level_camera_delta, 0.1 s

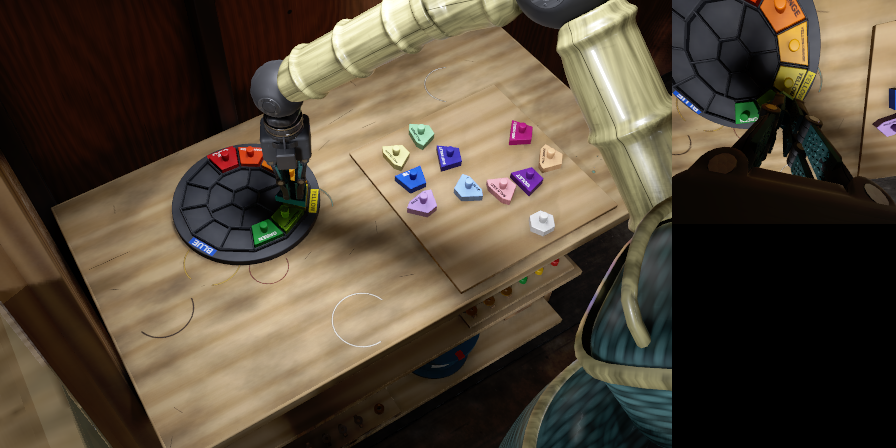R -115 1077 868, 1 100 0, 100 -1 4, 9. Base. Camera 1188, -3 81 58, 100 4 0

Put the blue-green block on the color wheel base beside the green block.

R454504475500492501491 B500500500
